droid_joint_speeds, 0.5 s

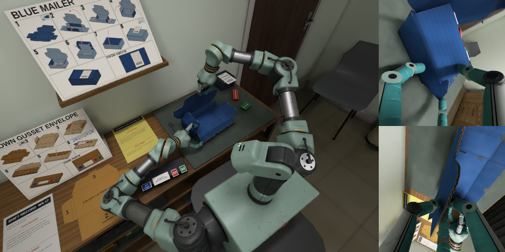R joints 119 35 -101 82 -98 98 24, 581 -171 236, 20 21 -96, -97 15 -17, 0, tips 0 -7 146, 7 4 145, -2 6 145. L joints 64 35 -69 121 -132 50 1, 478 -54 83, 30 -83 -47, 16 -44 89, 84, tips 0 41 146, 38 -22 147, -57 -31 145. Torso joints 286. Base. Camera -42 234 862, 57 -29 -77, -52 -85 -6

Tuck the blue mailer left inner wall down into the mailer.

[0.00, 0.00, 0.00, -0.01, 0.00, 0.00, 0.00, 0.71, 0.000, 0.000, 0.000, 0.000, 0.000, 0.000, 0.000, 0.000, 0.000, 0.04, 0.04, 0.00, -0.02, 0.15, -0.02, -0.10, 0.51, 0.000, 0.002, 0.002, 0.000, 0.000, 0.000, 0.040, 0.020, 0.003, 0.000, 0.000, 0.000, 0.000]
